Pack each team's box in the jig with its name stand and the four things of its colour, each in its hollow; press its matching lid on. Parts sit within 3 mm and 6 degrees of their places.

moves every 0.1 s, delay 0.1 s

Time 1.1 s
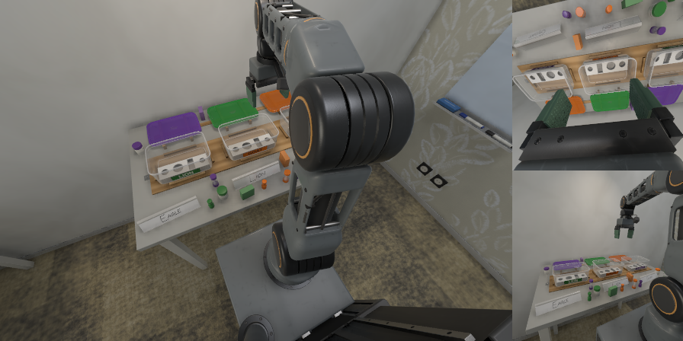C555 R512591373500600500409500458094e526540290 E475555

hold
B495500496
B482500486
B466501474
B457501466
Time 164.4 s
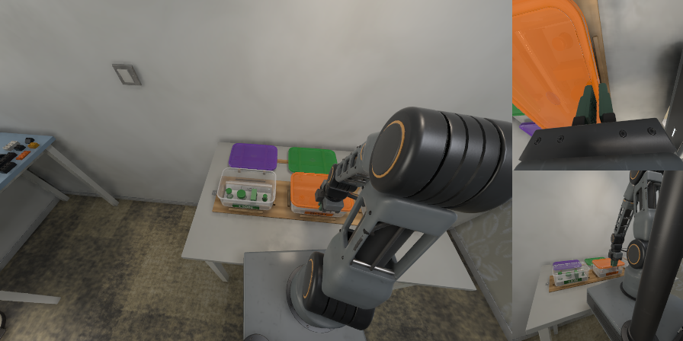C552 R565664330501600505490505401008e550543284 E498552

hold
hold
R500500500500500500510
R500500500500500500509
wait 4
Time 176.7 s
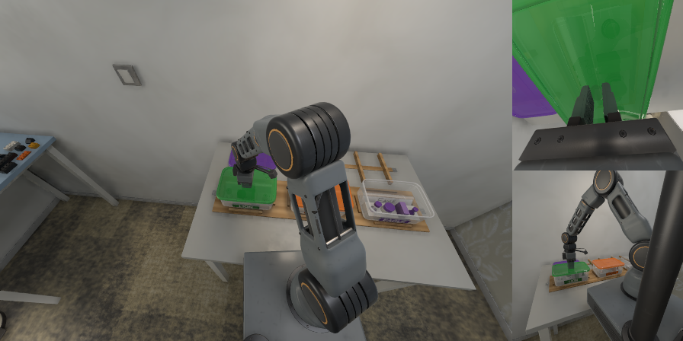C552 R494665358500600500490500401018e521555305 E498552

hold
R500501500
R500489502500500500503
R501476511
R503471520
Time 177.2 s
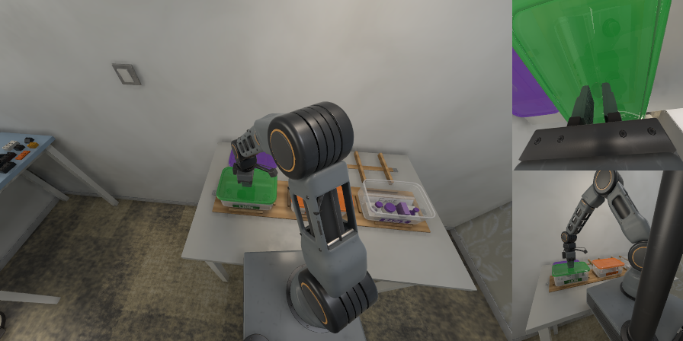C552 R495660359500600500490500401020e523554302 E498552

R504485533
R504502542
R505511548
R505514549
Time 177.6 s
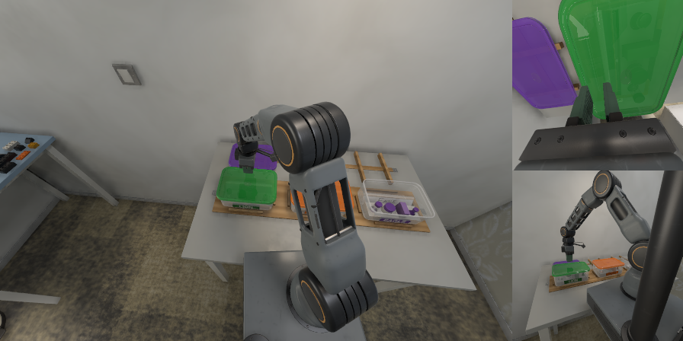C552 R496659375500600500490500401021e523560310 E498552

R505518544
R504522537
R502524525
R501524513
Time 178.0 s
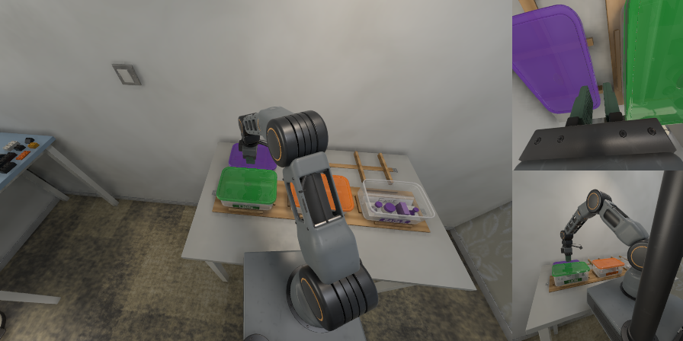C552 R498667390500600500490500401021e522572322 E498552

R500515505
hold
R500500500
hold
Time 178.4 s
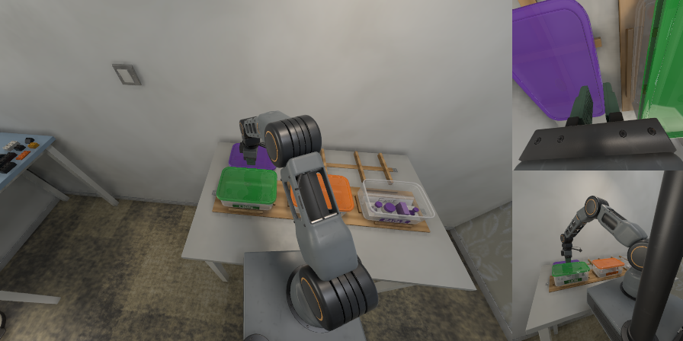C552 R498671391500600500490500401021e521575324 E498552

R500502500
R501510500
R502519499
R501522499
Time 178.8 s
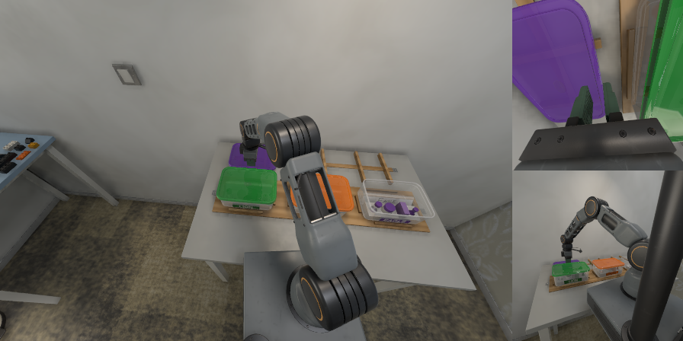C552 R498675391500600500490500401021e521576325 E498552

R500519500
R500513500
R500509500
hold
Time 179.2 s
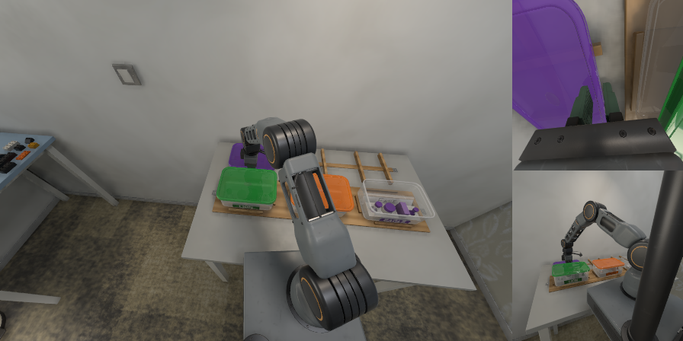C552 R499681391500600500490500401020e520580327 E498552

hold
R500501500500500500486
hold
hold
hold
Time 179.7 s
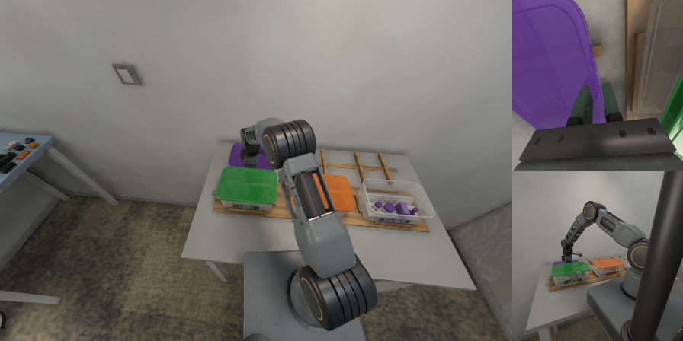C552 R499681391500600501490501401011e520580327 E498552

hold
hold
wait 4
R501487499
R503472498
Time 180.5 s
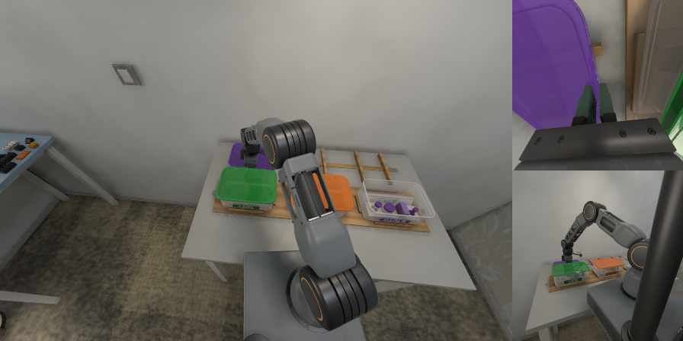C552 R499680391500600500490500401010e521579326 E498552

R511458495
R522456490
R535464484
R545477478
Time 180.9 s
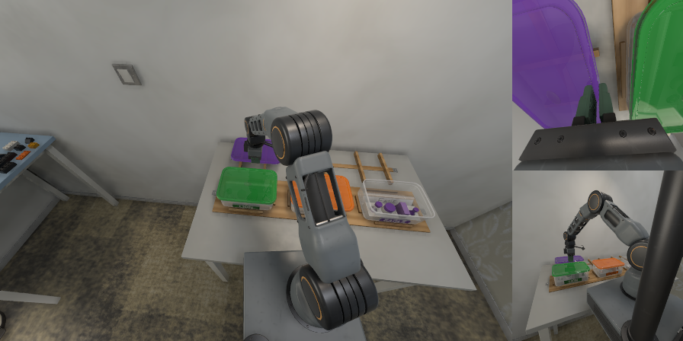C552 R507663387500600501490501401009e527566319 E498552

R550489476
R552495475499500499500
R553497475
R552497475
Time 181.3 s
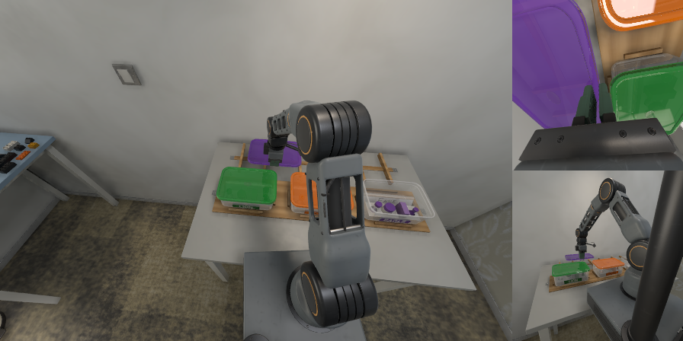C552 R528660377500600500490500401009e537557311 E498552

R552498475
R552498475
R552497475
R552497475500500499500
